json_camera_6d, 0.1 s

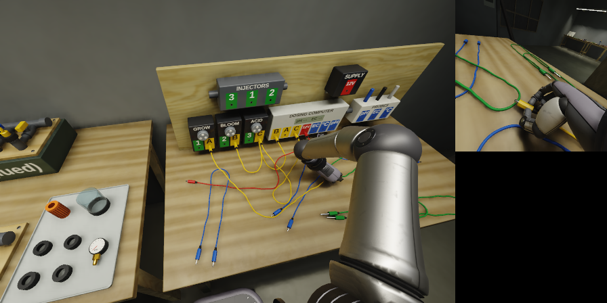R 404 93 713, 43 29 85, 63 58 -52, 2, tips 14 28 90, 15 47 92, 6 37 53, -8 35 47. Base. Head -12 48. Camera 601, 0 -67 -74
{"arm": {"position": [0.404, 0.093, 0.713], "rotation": [0.644, -0.762, -0.066, 0.630, 0.577, -0.520], "gripper": 0.002, "thumb": [0.014, 0.028, 0.090], "index": [0.015, 0.047, 0.092], "middle": [0.006, 0.037, 0.053], "ring": [-0.008, 0.035, 0.047]}, "base": [0.000, 0.000, 0.000], "head": [-0.209, 0.836]}

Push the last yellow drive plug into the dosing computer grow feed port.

{"arm": {"position": [0.404, 0.089, 0.709], "rotation": [0.642, -0.764, -0.071, 0.630, 0.577, -0.519], "gripper": 0.000, "thumb": [0.016, 0.040, 0.084], "index": [0.018, 0.035, 0.084], "middle": [0.006, 0.038, 0.052], "ring": [-0.008, 0.036, 0.047]}, "base": [0.000, 0.000, 0.000], "head": [-0.208, 0.836]}
